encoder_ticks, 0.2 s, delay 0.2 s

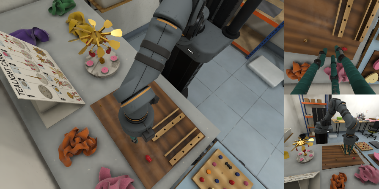R joints -21 2 40 85 -8 62 -54, 601 238 109, -1 13 -99, -79 61 8, 32. Torso joints 714. Base. Camera 708 310 700, -35 -29 -89, -75 66 8
1805,2066,2504,3020,1960,2749,1431,32,714,0,0,2048

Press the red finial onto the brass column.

1772,2034,2626,2896,1993,2723,1427,32,714,0,0,2048
